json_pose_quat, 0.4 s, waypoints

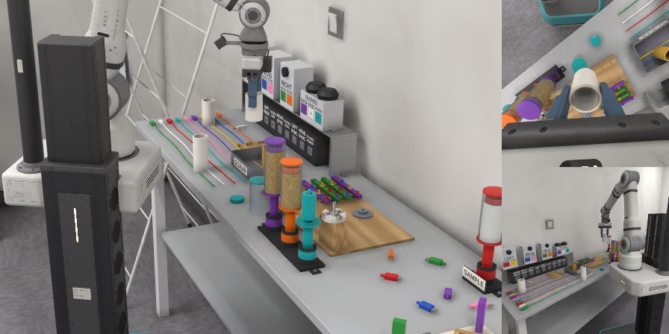R 79 -389 306, 1 1 -100, 100 3 1, 43. Base. Camera -1940 -694 919, 92 14 -36, 15 -99 0
{"arm": {"position": [0.079, -0.389, 0.306], "rotation": [0.000, 0.697, 0.717, 0.006], "gripper": 0.043}, "base": [0.000, 0.000, 0.000]}

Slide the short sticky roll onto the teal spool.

{"arm": {"position": [-0.049, -0.474, 0.321], "rotation": [0.002, 0.759, 0.651, 0.002], "gripper": 0.042}}
